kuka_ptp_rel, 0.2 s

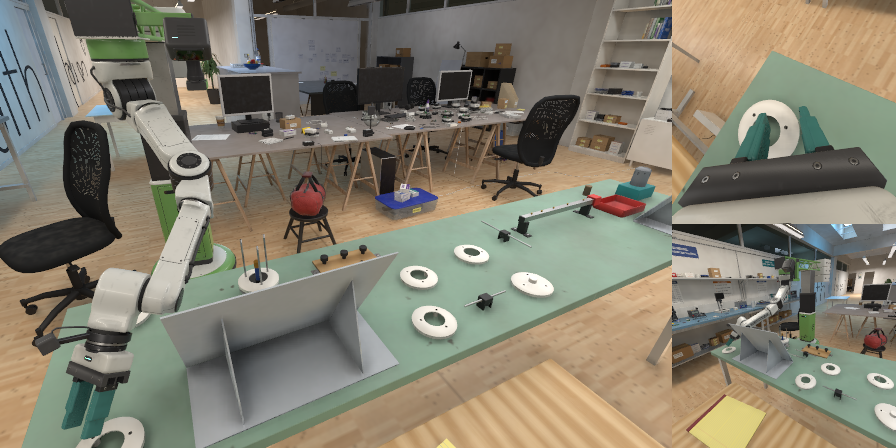R joints -35 67 100 48 -97 -29 -143, 1041 -29 53, 55 -33 -76, -63 -77 -12, 42. Torso joints 508. Base. Camera 1507 280 616, -86 25 -45, 28 96 0

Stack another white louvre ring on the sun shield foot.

PTP_REL {A1 0.66, A2 -1.70, A3 -1.05, A4 -2.04, A5 -0.53, A6 0.37, A7 2.52}
